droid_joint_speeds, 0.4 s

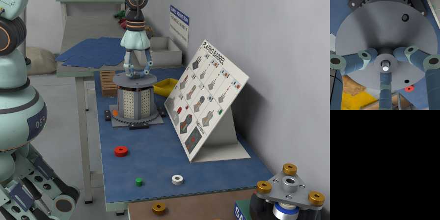R joints -9 10 117 -3 45 62, 382 59 155, -2 -2 -100, 63 -77 0, 27, tips 0 -20 146, 19 11 146, -18 12 146. Torso joints 260. Base. Camera 585 -1061 556, -8 90 -43, 99 10 3

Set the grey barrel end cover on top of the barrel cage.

[0.03, 0.03, 0.03, 0.06, -0.07, -0.21, 0.92, 0.000, 0.000, 0.000, 0.000, 0.000, 0.000, 0.000, 0.000, 0.000, 0.000, 0.000, 0.000, 0.000]
